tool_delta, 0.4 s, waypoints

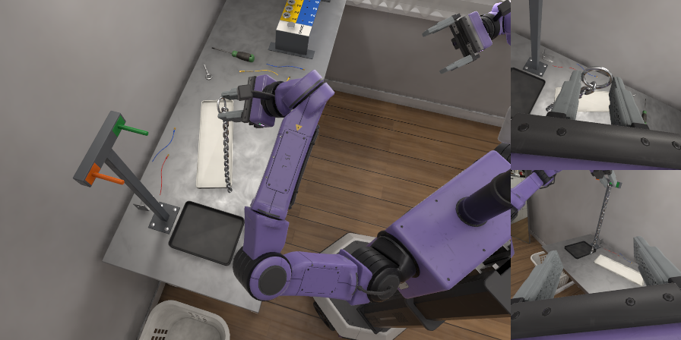R 440 688 642, -90 7 -43, -42 -40 82, 94. L -82 637 448, -77 56 30, 16 -29 94, 39. Base. Camera 1166, -3 91 42, 100 3 0

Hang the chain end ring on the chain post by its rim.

R500500500 L576346539503512528462 B500500500
